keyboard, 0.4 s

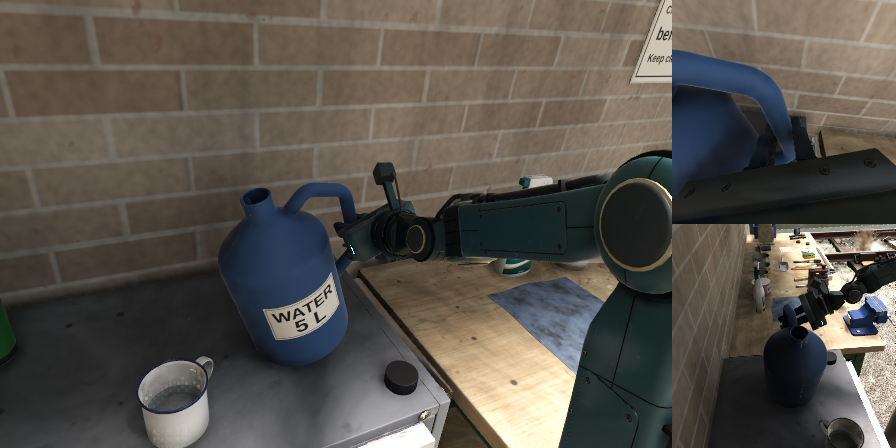R 45 342 638, -43 38 82, 79 -28 54, 22. Camera 548, 3 47 88, 100 -7 0

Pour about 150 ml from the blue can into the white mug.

> d27 f35 w16 k5 j9 x22
